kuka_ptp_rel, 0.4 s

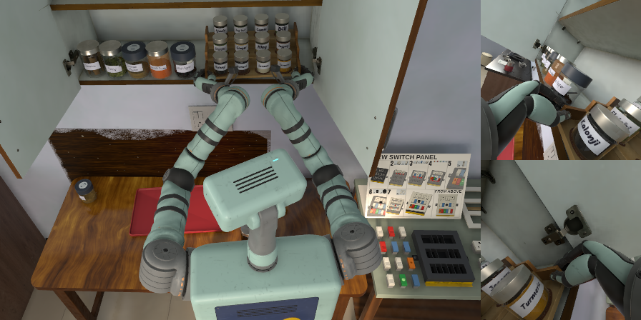R joints 71 15 -15 89 103 125 -101, 622 -195 1505, 98 -1 -18, -2 -100 -2, 2, tips 13 31 104, 18 45 106, 4 46 105. L joints 79 12 -25 78 113 122 -90, 641 102 1505, 98 -11 -18, -11 -99 1, 2, tips 13 -34 104, 18 -48 106, 4 -48 105. Torso joints 448. Base. Camera -473 57 2267, 69 -3 -73, -8 -100 -4

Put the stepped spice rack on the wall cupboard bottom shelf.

R: PTP_REL {A1 0.38, A2 -0.02, A3 -0.12, A4 -2.11, A5 0.97, A6 -2.15, A7 2.37}
R: GRIP(0.0)
R: SET_middle({middle_x 0.9, middle_y -2.5, middle_z -1.6})
L: PTP_REL {A1 0.49, A2 -0.59, A3 0.68, A4 -2.77, A5 1.99, A6 -3.89, A7 2.67}
L: GRIP(0.0)
